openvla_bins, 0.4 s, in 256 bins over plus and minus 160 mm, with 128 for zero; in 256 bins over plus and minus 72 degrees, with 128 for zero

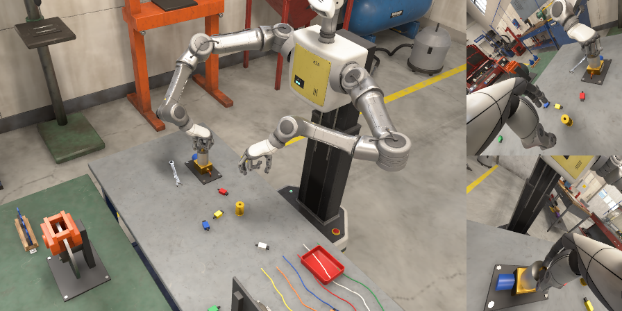R -135 -24 1890, -3 78 62, 100 -2 7, 0, tips 18 41 122, 19 64 123, 7 48 69, -11 45 62. L 84 53 1625, -2 78 63, 100 -3 8, 65, tips 12 -10 134, 26 -91 135, 6 -91 135, -11 -43 72. Base. Camera 1299, 3 -77 -63

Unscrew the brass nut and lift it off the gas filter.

129 127 129 131 65 76 0 129 128 128 128 128 128 128 129 128 128 129 127 128 128 128 128 128 128 159 128 128 128 128 128 128 128 128 128 128 128 128 128 128 128
